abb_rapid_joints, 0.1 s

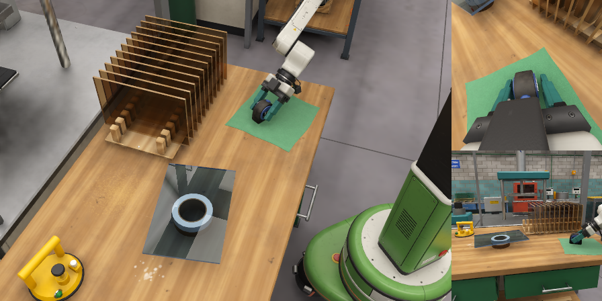R joints 14 59 -131 115 -162 26 -148, 404 357 31, -22 73 -64, 96 29 -1, 56. Torso joints 593. Camera -563 939 1105, 60 -28 -75, -42 -91 0
MoveAbsJ [14.0,59.4,-131.1,115.4,-161.8,25.8,-148.4], vmax, fine, tool0;
g_MoveTo 56.1;
Set_torso [593.2];

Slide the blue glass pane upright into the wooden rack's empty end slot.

MoveAbsJ [14.4,60.1,-131.0,116.5,-161.4,26.2,-148.4], vmax, fine, tool0;
